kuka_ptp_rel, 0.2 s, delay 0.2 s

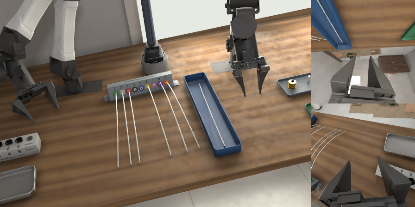R joints -43 -24 145 43 45 109, 317 -334 917, 62 38 -68, 56 -83 4, 75. L joints 15 -11 118 42 101 2, 367 249 922, 55 4 -84, 13 98 14, 37. Camera 1098 -3 1542, -77 -1 -64, 9 99 -12

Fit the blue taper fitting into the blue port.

L: PTP_REL {A1 2.20, A2 8.86, A3 -6.44, A4 -0.17, A5 1.06, A6 7.89}
L: GRIP(18.0)
